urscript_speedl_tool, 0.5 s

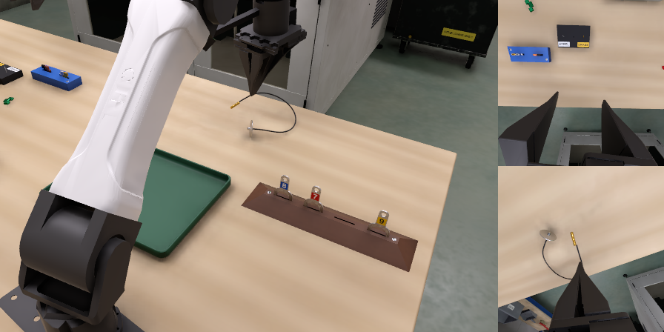R 23 347 654, 6 100 5, -75 1 67, 0. L -423 283 858, -2 100 -5, -79 1 62, 75. Camera 396, 3 62 79, 100 -5 0

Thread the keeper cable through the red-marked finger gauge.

speedl(in_tool([0.015, -0.223, -0.018, -0.02, -0.04, -0.33]), a=5) # right
rq_move(255) # right
speedl(in_tool([0.000, 0.000, 0.000, 0.00, 0.00, 0.00]), a=5) # left
rq_move(0) # left
